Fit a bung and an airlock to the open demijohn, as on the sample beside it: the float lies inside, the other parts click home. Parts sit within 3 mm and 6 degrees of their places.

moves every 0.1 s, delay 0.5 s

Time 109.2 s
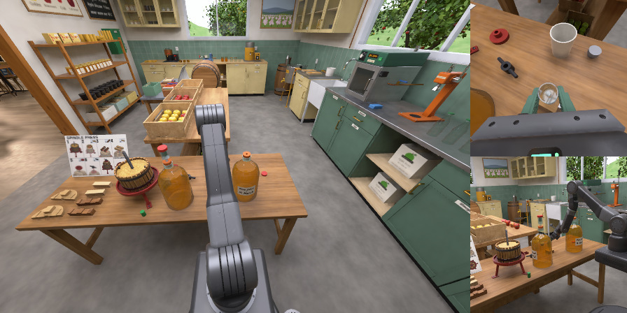C539 R462690447465578552583500556036e481564376

R524453486500501501500
R525453485
R527454485500501500500
R528455485500502500500
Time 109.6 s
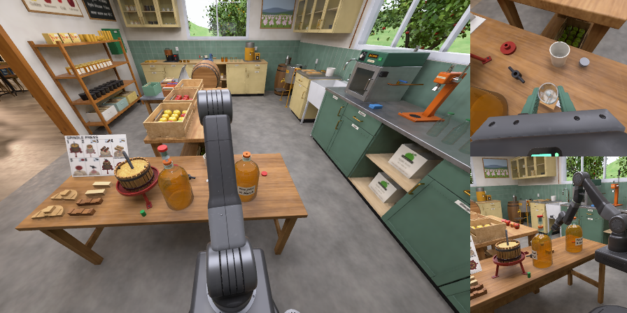C539 R465668446465578553583500556036e487550366

R528456484500502500500
R528456484499502500500
R530456484499503500500
R531457484500503500500
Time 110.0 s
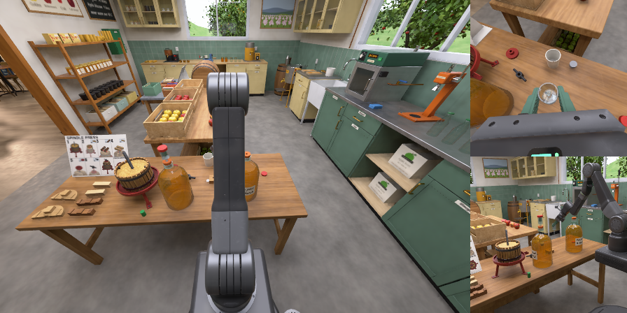C539 R475648441465577553584500554036e498536352

R532459483500503500500
R533460483500504500500
R536465482500505500500
R539474481500505500500
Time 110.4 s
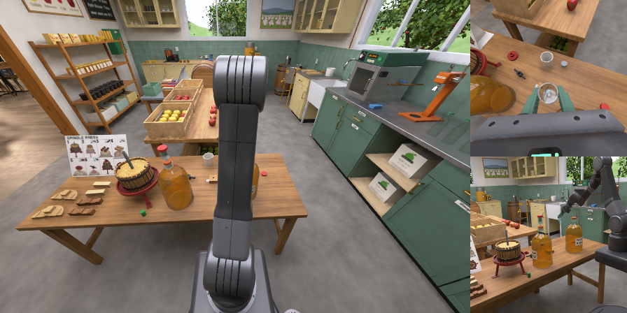C539 R486631435467577554585500552036e505526335

R536489483500505500500
R527506487500504499500
R515512493500503499500
R506507497
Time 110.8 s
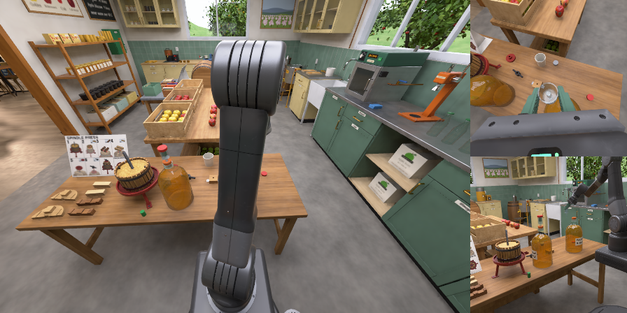C539 R502611427470577556589500546036e507520319

hold
hold
hold
hold
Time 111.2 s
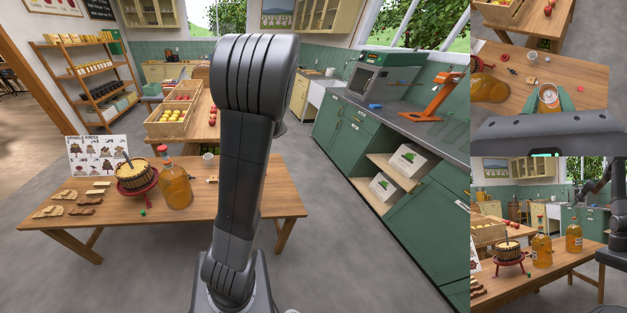C539 R515608422474577558591500541036e509518311

hold
R499499500
hold
R499500500
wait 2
R500505499
R500510498
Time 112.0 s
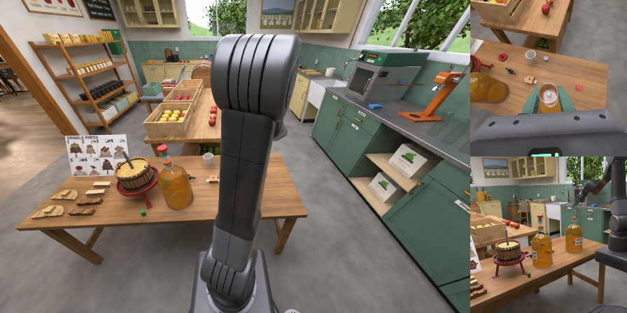C539 R516610421475577558592500540036e509519311

R500510499
R499508499
R499510499
R500511499
R500511499
R499511499
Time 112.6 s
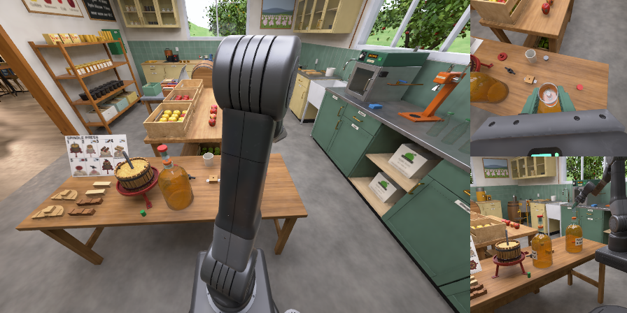C539 R516612421475577558592500540036e510519312

R499510499
R500507500
hold
hold
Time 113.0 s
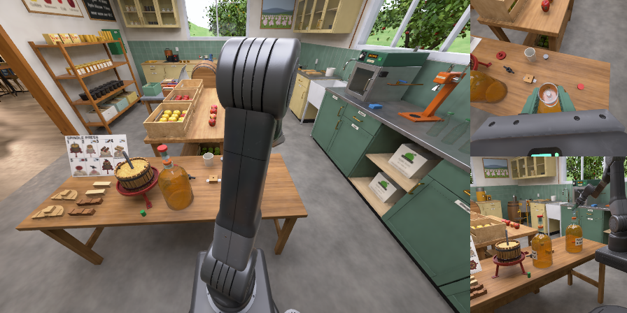C539 R516617421475577558592500540036e511520315

R499501499
R499499499
R499498499
hold
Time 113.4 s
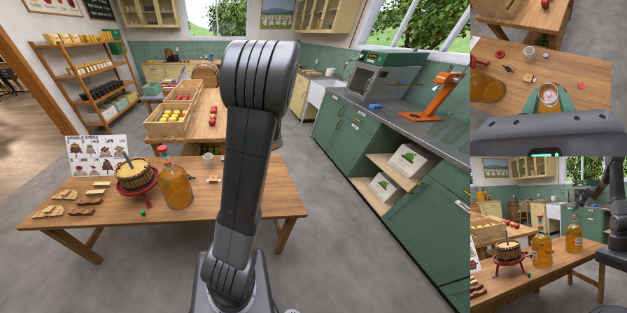C539 R516620421475577558592500540036e511520317

R500499499
hold
R500500499500500500500
hold
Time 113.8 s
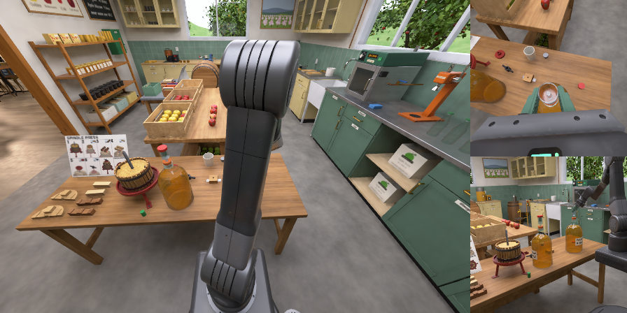C539 R516620421475578558592500540036e511520317

hold
R499500499500499500515
hold
R499500499500500500500
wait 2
R500499500
R499491499
R498478499
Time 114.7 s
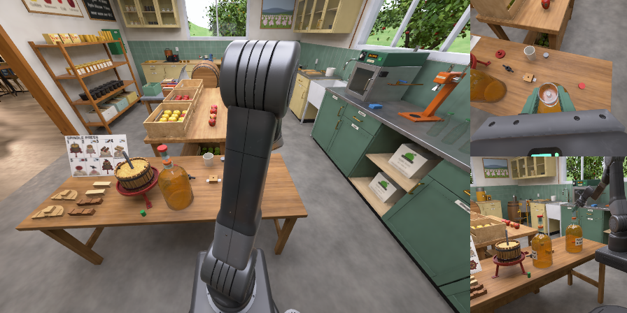C539 R516620421475578558592500540036e511520317

R487472494500497500500
R468477486500492500500
R452486480501489500500
R446495477501488500500
